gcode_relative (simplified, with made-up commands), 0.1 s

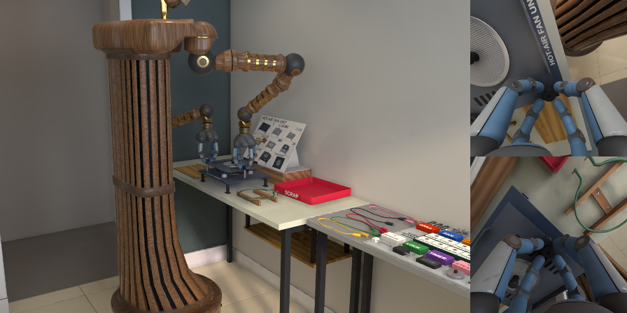R 445 -114 137, 0 0 -100, -99 11 0, 35, tips 0 -27 179, 27 -1 179, 0 27 178, -26 1 178. L 371 138 136, 0 1 -100, -95 -32 0, 36, tips 0 28 179, 27 0 178, 0 -27 178, -27 0 179. Base. Camera -1232 -2184 789, 60 77 -22, 79 -61 0

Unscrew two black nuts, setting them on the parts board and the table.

T1 G91 G1 X-0.1 Y-0.3 Z0.4 A-0.1 B-0.1 C-11.9 S39.6
T1 M100 (index) -0.7 0.9 0.0
T2 G91 G1 X-0.6 Y0.3 Z0.5 A0.0 B0.2 C-11.9 S40.3
T2 M100 (index) -1.3 0.2 0.8
